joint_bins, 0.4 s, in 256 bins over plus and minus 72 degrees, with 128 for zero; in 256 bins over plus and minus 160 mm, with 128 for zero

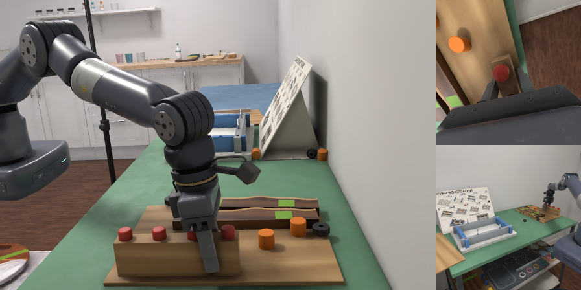R joints 33 79 24 4 71 -36, 650 -369 37, 12 0 -99, 2 -100 0, 41. Torso joints 509. Base. Camera 736 -913 379, -12 95 -28, 99 10 -7

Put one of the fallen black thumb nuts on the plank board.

128 126 128 128 130 128 95 128 128 128 128
